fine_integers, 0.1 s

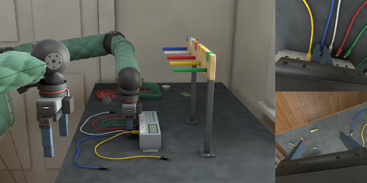R 592 -583 173, 0 0 -100, 0 100 0, 110. L 726 -148 17, 0 0 -100, -9 100 0, 10. Camera 857 -1351 528, -8 96 -28, 100 8 -1
59228,-58334,17347,2,-31396,-19,11000,72645,-14755,1744,1370,-31372,-30,975

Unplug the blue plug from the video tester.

59265,-58326,17329,5,-31403,-5,11000,72648,-14790,1347,1358,-31373,-28,1975
